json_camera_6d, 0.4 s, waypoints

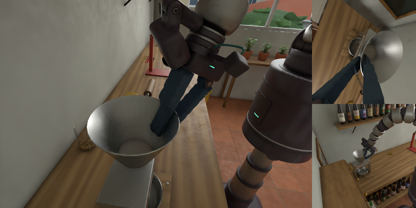R 6 51 353, -41 85 33, -78 -14 -61, 7. Camera 1431, 5 -83 -56
{"arm": {"position": [0.006, 0.051, 0.353], "rotation": [0.475, 0.512, -0.716, -0.778, -0.136, -0.613], "gripper": 0.007}}

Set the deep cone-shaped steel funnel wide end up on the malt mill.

{"arm": {"position": [0.005, 0.057, 0.359], "rotation": [0.476, 0.500, -0.723, -0.774, -0.152, -0.615], "gripper": 0.000}}
